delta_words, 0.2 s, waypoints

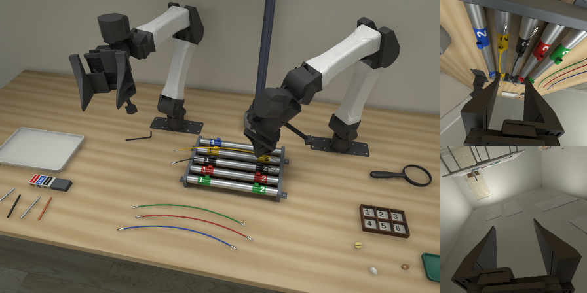R -269 413 537, -2 -10 -100, 100 -6 -1, 75. L 110 663 640, -54 83 14, -22 1 -97, 50. Camera 775, -1 71 70, 100 1 0

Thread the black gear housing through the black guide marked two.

R down 1 tipaway 1 L right 15 up 28 near 2 tipaway 0 open 25
